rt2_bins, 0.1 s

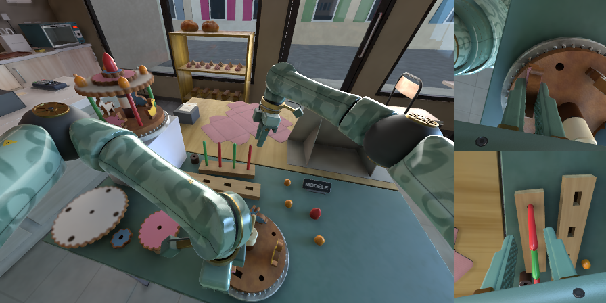R 637 -117 180, 0 15 -99, -100 0 0, 31. L 274 12 105, 0 0 -100, 99 -16 0, 11. Base. Head 0 41. Camera 169 0 535, 75 0 -66, 0 -100 0

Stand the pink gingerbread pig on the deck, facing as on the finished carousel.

0 128 128 128 128 128 128 182 128 122 128 127 128 114 237 128 128 128 128 128
